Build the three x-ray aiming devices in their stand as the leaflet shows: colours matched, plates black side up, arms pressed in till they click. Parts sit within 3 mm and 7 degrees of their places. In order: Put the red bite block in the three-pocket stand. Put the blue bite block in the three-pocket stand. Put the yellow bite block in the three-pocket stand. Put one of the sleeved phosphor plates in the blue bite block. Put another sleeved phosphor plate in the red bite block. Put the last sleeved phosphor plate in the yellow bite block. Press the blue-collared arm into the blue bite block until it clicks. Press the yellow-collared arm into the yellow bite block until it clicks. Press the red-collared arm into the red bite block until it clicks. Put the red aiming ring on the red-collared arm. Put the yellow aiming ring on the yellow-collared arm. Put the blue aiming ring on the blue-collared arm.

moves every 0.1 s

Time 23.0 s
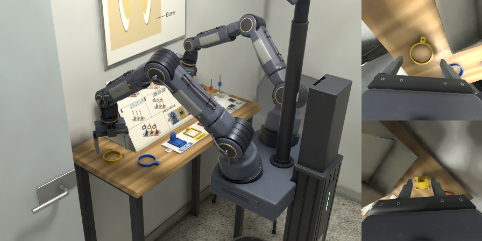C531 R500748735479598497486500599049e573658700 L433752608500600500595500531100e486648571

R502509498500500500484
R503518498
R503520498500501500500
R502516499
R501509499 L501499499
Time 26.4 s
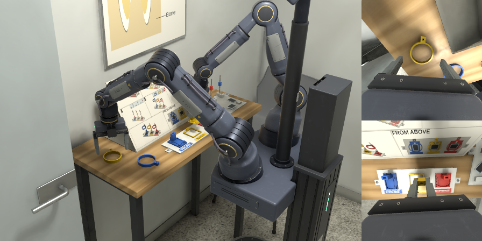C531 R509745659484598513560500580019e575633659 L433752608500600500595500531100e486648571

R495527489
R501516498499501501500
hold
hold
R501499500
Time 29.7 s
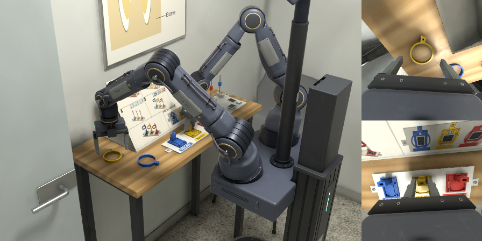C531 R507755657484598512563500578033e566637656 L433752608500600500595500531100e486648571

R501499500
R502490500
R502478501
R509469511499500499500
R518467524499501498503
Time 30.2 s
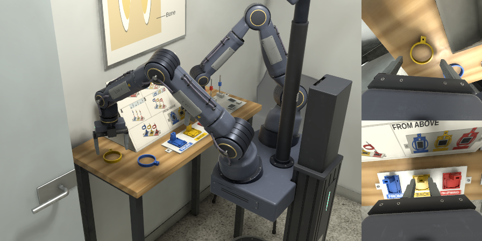C531 R508747659484598512562500578033e572634659 L433752608500600500595500531100e486648571

R528478537498502498500
R534495544497503498505
R535505548497503497500
R536508550498503497500
R537509549498503497500
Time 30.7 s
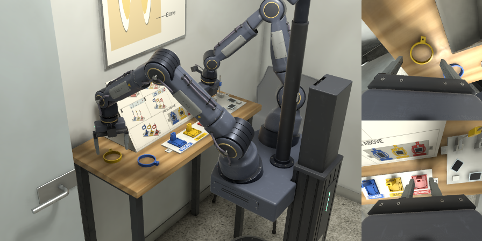C531 R525744683489599508566501575038e588632671 L433752608500600500595500531100e485649571

R536508547498503497504
R536508548498503497500
R535508548498503497500
R536508549498503497500
R535508548498503497504
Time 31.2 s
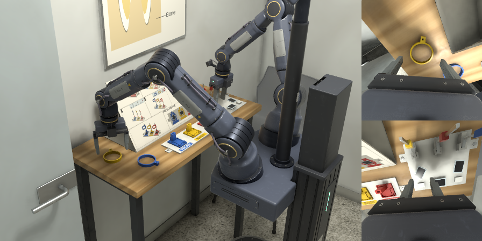C531 R544749710495600504570501571042e596635680 L433752608500600500595500531100e486649571

R535508547498503497500
R534507546498503497500
R528506537498502498500
R520504526499501499500
R512502514500501499500
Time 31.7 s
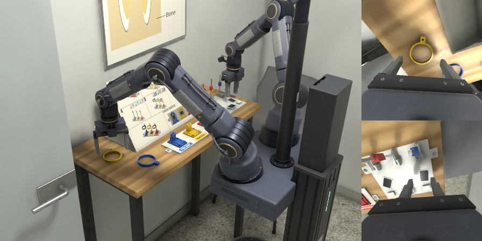C531 R560753732499600500573501568046e598640689 L433752608500600500595500531100e486648570

hold
R501499500
R500499500
hold
hold
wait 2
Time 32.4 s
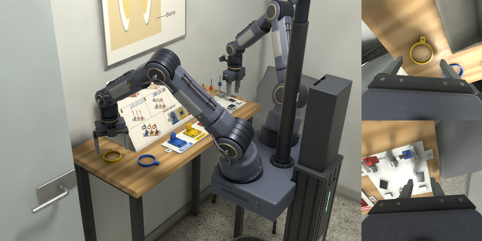C531 R561753733500600500574500568046e598640690 L433752608500600500595500531100e486648571

R499510498500500500496
R498520496500500500495
R499520497
R500513499
R501507499
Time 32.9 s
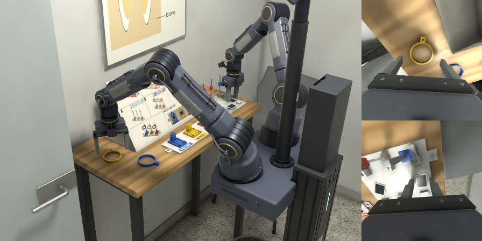C531 R560761732500600500574500568041e594643693 L433752608500600500595500531100e486648571

hold
hold
R501500499500500500460
hold
hold
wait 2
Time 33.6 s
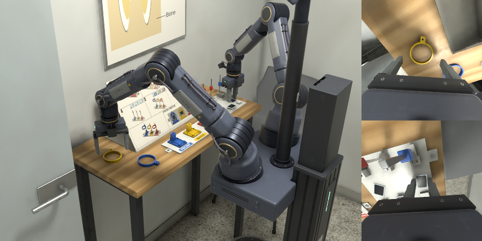C531 R560761732500600500574500568031e594643693 L433752608500600500595500531100e486648571

hold
hold
hold
R500487497
R497474490500499500500
R490475471
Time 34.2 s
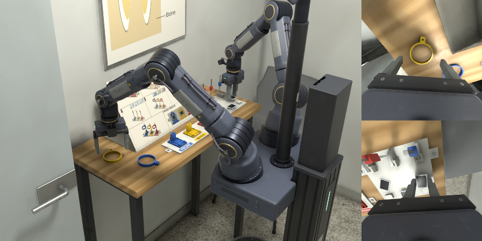C531 R559754729500600500573500568030e596640690 L433752608500600500595500531100e486648571

R484484451500498500500
R480493442500498500500
R479498439499498500500
R478500438499498500500
R476501439500497500500
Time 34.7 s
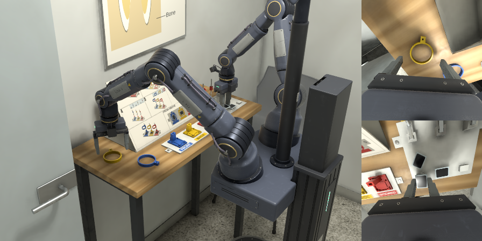C531 R547752697500600501570500571030e595634679 L433752608500600500595500531100e486649571

R473501441500497500500
R468501442499498500500
R465500446499498501500
R462500448499497501500
R460501448
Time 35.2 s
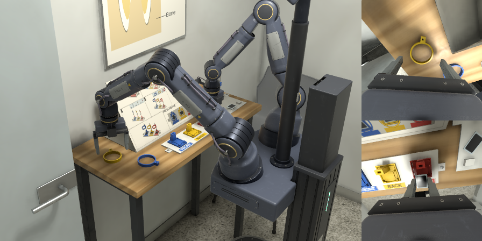C531 R529752666500600500567500574030e581633669 L433752608500600500595500531100e486649571

R459501449500498500500
R458500449500497501500
R458500449
R457501452499498501500
R459502458500497500500
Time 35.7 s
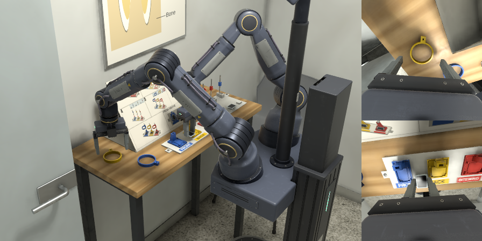C531 R505753639500600500564500577030e561639655 L433752608500600500595500531100e486648571

R467504473
R476506487
R488505496
hold
hold
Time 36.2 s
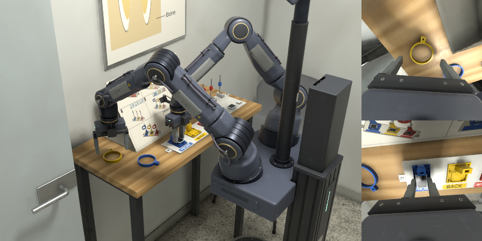C531 R496755633500600500563500578030e553645650 L433752608500600500595500531100e486648571

hold
hold
hold
R501499501
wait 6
R501500501
R500500502
R500502503
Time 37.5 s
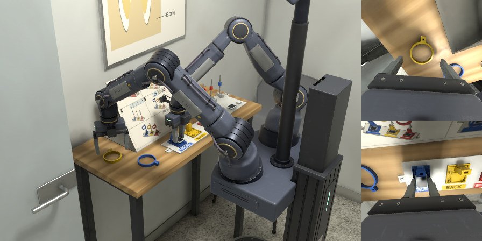C531 R496756634500600500563500578030e553645650 L433752608500600500595500531100e486648571

R500504502
R501505500
R501505500
R501504500
hold
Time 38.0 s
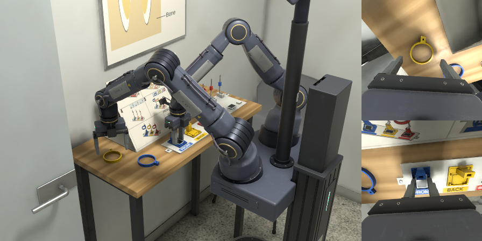C531 R496758634500600500563500578030e551646650 L433752608500600500595500531100e486648571

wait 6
R502499500500500500511
hold
hold
hold
hold
R501491501
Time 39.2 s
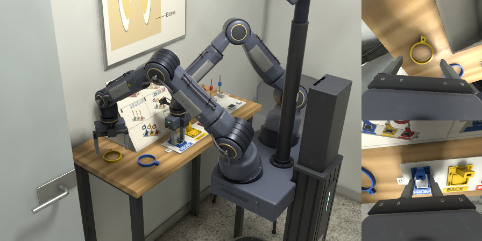C531 R496758634500600501563499578041e551646650 L433752608500600500595500531100e486648571

R502479501500499501500
R508471511499495501500
R517470526500490500504
R524479539500486500500
R529490547500483500507
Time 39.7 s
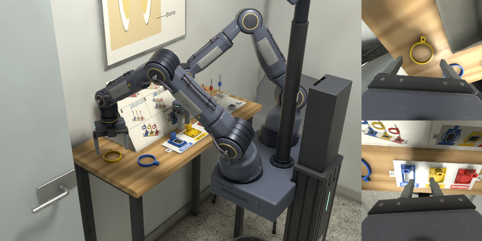C531 R503745647499600500549501587048e563639659 L433752608500600500595500531100e486648571

R531497551500481499500
R531499550500481499500
R532499551500481500500
R531499549500482500505
R532499551501481500500
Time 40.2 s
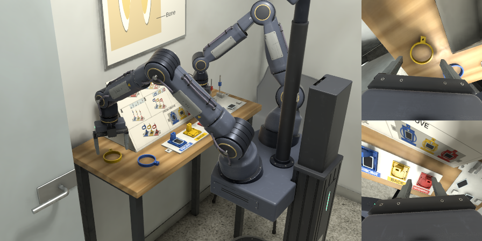C531 R520745675500600499515501599053e579636675 L433752608500600500595500531100e486649571

R532499551501481500500
R532499551500481500500
R531499549500481499504
R530503548501482499500
R527510545501483500500
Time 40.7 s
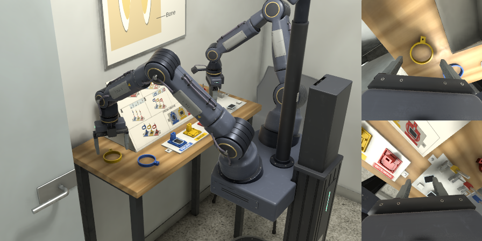C531 R536746702500600500480500598057e593637684 L433752608500600500595500531100e486648570

R519517531500488500500
R510521515500494500500
R503515504
hold
R501500499
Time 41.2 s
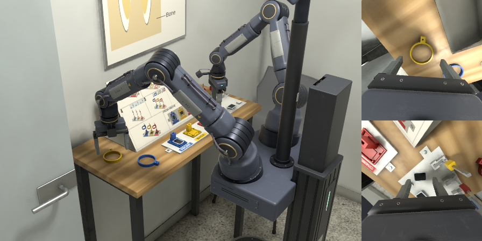C531 R539753709500600499472501596057e593640689 L433752608500600500595500531100e486648570

hold
hold
hold
hold
R500499498
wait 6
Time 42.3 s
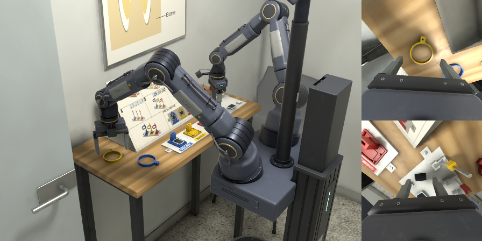C531 R539753709500600500472500596057e593640689 L433752608500600500595500531100e486648571

R501510498500500500491
R501519497500500500489
R502520497
R501513498
R501508500
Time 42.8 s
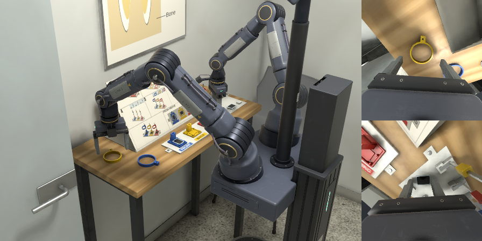C531 R540759707501600498472502596046e589642691 L433752607500600501595500531100e486648571

R500508504502500501460
R500508504502500501460
R499508509504500502466
hold
hold
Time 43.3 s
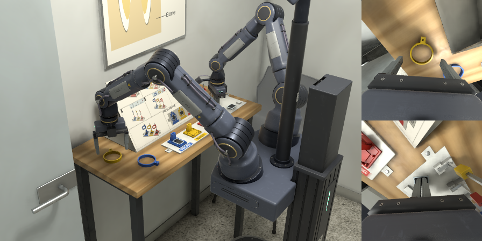C531 R539760708500600499472501596003e589643692 L433752608500600500595500531100e485649571

hold
hold
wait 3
R501500500
hold
hold
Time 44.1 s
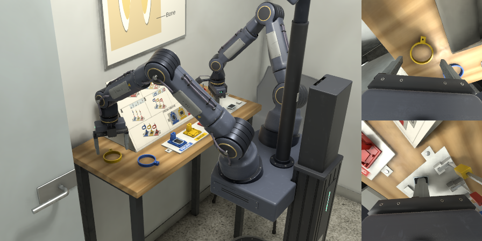C531 R539760708500600500472500596000e589643691 L433752608500600500595500531100e486649571

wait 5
R501499500500500500540
R501499500500500500540
R501499499500500500540
R501499499500500500540
R501500500500500500540
R500500500500500500540
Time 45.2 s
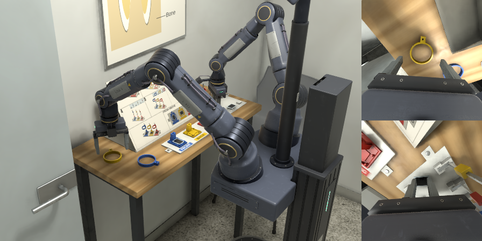C531 R539760708500600500472500596035e589643691 L433752608500600500595500531100e486648570

R500500500500500500529
hold
hold
R501499499
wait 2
R501492500
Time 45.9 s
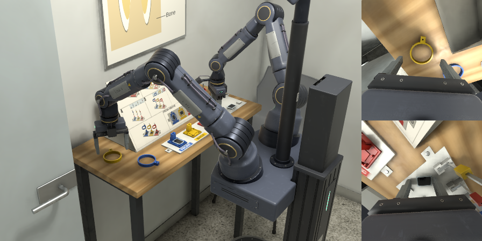C531 R539760708500600500472500596056e588643691 L433752608500600500595500531100e486648570

R501485501
R501482502500500501500
R501485501
R501490501
hold
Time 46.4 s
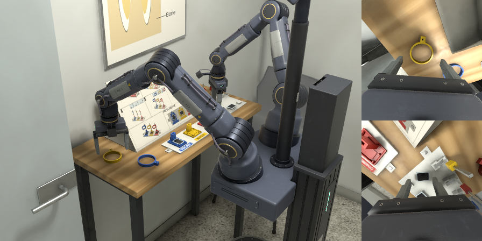C531 R539753709500600500472500596057e593640689 L433752608500600500595500531100e486648570

hold
hold
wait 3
R500510501500500500494
R499520502
R499520502500501500500
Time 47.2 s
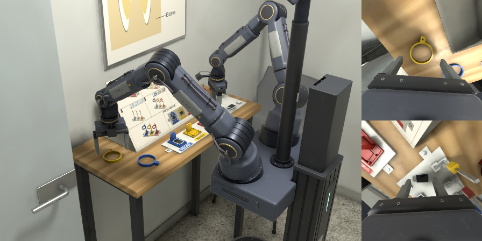C531 R539757709500600500472500596057e590642691 L433752608500600500595500531100e486648570

R500513500
R501506499
hold
hold
R501500500500500500460
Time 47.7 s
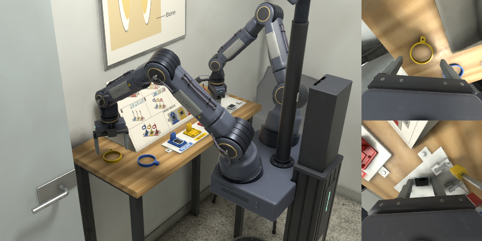C531 R539761709500600500473500596051e588644692 L433752608500600500595500531100e486648571

R501500500500500500460
R502500500500500500460
hold
R501500499
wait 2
R501489494500503500500
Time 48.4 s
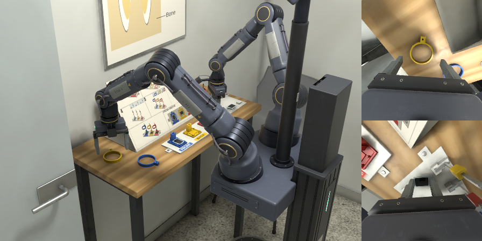C531 R539761709500600500473500596040e588643692 L433752608500600500595500531100e486648571

R501480486500508500500
R501482467500518500500
R501491449500529500500
R499495441500534500500
R497497441500536500500
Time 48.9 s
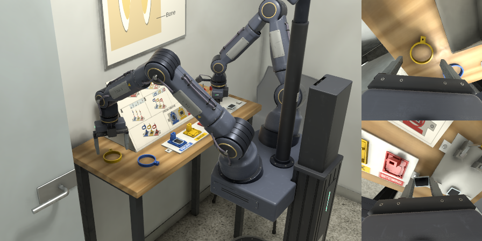C531 R539754686500600501519499598040e589636680 L433752608500600500595500531100e486648571

R488498452499536500500
R478498464499534500500
R475502479499526500500
R479506490500516501500
R488504498500508501500
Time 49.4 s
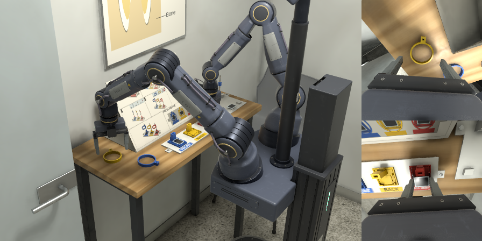C531 R528755672500600500562500578040e578635671 L433752608500600500595500531100e486649571

hold
hold
hold
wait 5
R501500501
R499501502
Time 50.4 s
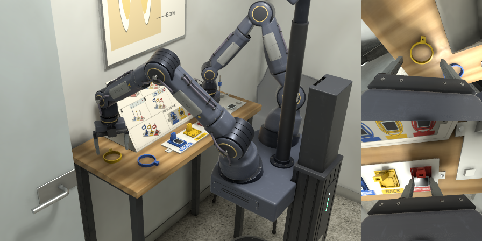C531 R528755673500600500563500578040e577635671 L433752608500600500595500531100e486648571

R499503502
R500504501
R501505501
R501505500
R501504500
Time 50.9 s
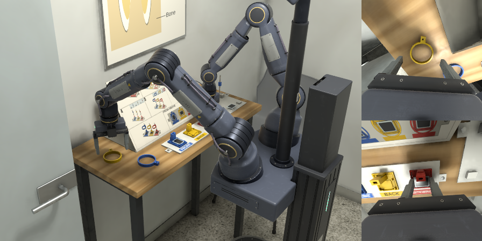C531 R527758673500600500563500578040e575637671 L433752608500600500595500531100e486648571

hold
R501499500
hold
hold
hold
hold
hold
R501500500500500500511
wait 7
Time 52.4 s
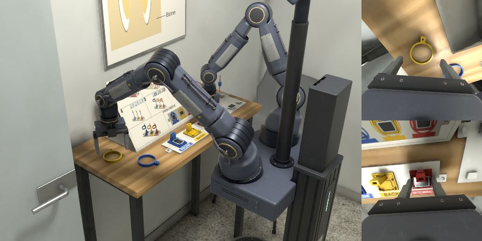C531 R527758673500600500563500578051e574637671 L433752608500600500595500531100e486648571

R501498499
R501489500
R503478502
R511473512
R521474524500500500503
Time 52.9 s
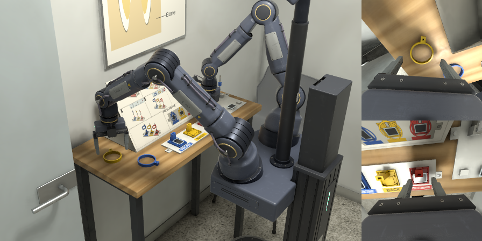C531 R529750676500600500563500578051e582634671 L433752608500600500595500531100e486648571

R530486534
R535499541500500500504
R537506543
R537506543
R535505541
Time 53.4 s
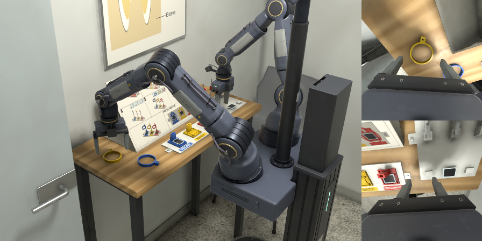C531 R546749697499600500563501578055e596633677 L433752608500600500595500531100e486649571

R534505540
R527504532
R519502522500501500503
R510500511
hold
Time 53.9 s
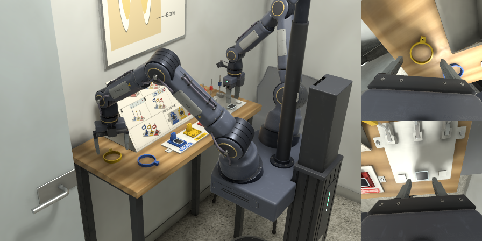C531 R558751712499600499563501577055e601634681 L433752608500600500595500531100e486649571

hold
hold
hold
hold
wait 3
R500511500500500500494
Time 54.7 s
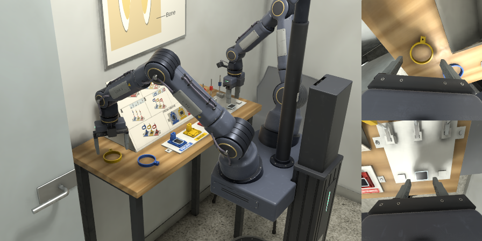C531 R558751712499600500563501577058e601634681 L433752608500600500595500531100e486649571

R499520501
R499520501
R500513500
R501507499
hold
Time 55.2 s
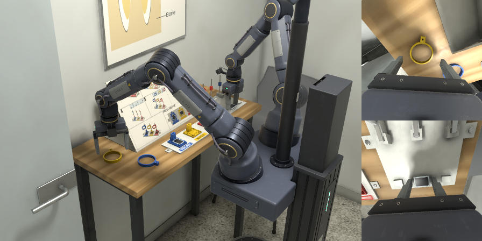C531 R558759713500600500563501577052e595637685 L433752608500600500595500531100e486648571

hold
R500499500501500500460
R500499500500499500460
R501499499500500500460
hold
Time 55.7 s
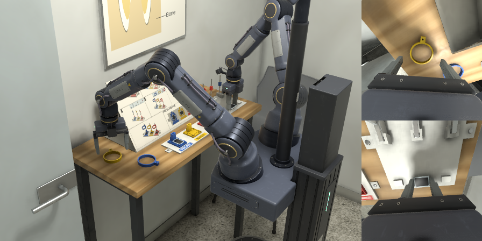C531 R558759713500600500563500577040e595637685 L433752608500600500595500531100e486648571

hold
hold
R498488495
R494478486
R486481467
R478491450
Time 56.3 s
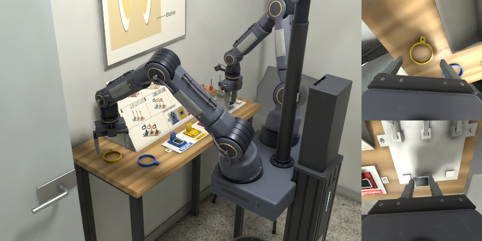C531 R556753708499600500564500577040e598634680 L433752608500600500595500531100e486648571

R473496443
R471497441
R467498445
R462498448499499500500
R457497452
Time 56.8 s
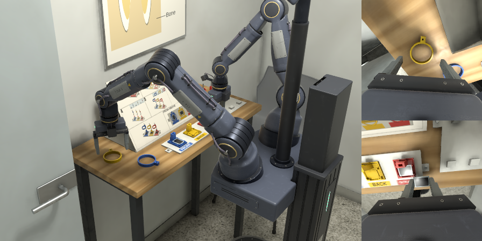C531 R537751675500600501563499578040e587632671 L433752608500600500595500531100e486649571

R453497455
R453499460
R456502463
R468510473
R483516486
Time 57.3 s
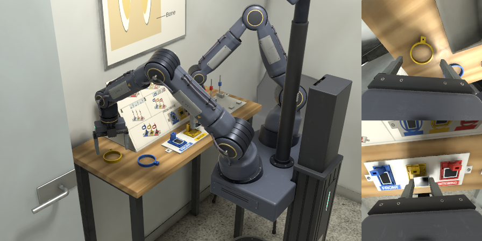C531 R514753654501600500563499578040e567637661 L433752608500600500595500531100e486648571

R494512495
R499504499500500501500
hold
R502499501
hold
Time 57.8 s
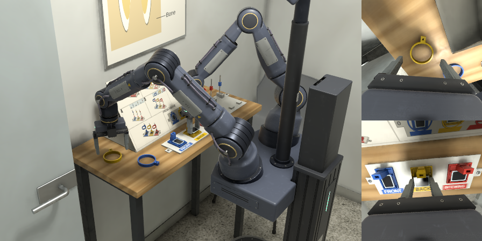C531 R512756653500600500563500578040e564638661 L433752608500600500595500531100e486648570

hold
hold
R502499501
hold
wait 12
R500500500
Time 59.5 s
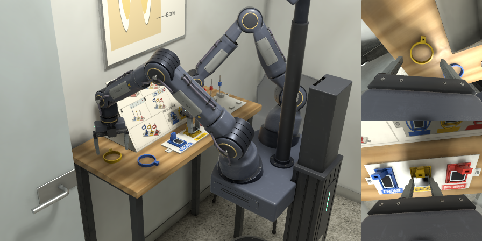C531 R512756653500600500563500578040e564638661 L433752608500600500595500531100e486648571

R499501501
R499503501
R499504501
R500505500
R501505500
